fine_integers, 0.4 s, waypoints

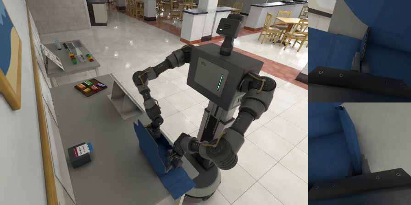R 455 -119 806, 21 -1 -98, -2 -100 1, 11. L 492 128 809, 49 -1 -87, 0 -100 1, 3. Base. Camera 866 530 1764, -44 -66 -62, -84 54 3
45451,-11906,80586,31122,-270,3282,1109,49208,12760,80895,30271,72,7897,273,0,0,0

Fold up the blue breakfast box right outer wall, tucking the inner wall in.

45574,-11604,80825,31255,-300,3264,539,49389,12911,79991,30347,105,8171,320,1,0,6
